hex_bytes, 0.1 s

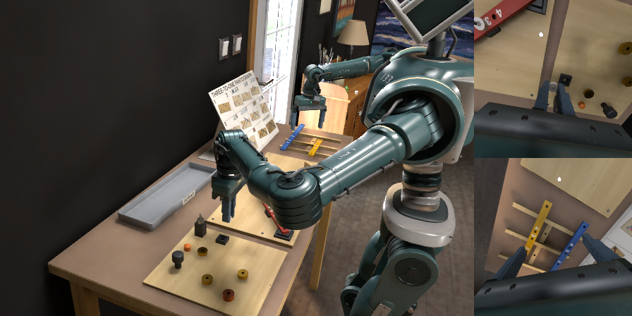R 301 539 1455, -1 100 0, -95 0 -30, 110. L 3 578 865, 0 100 0, -39 0 -92, 16. Base. Camera 642, 2 43 90, 100 -4 0

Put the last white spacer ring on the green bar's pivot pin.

80080080080080080000080A6AA7E7800800800FF3800800800
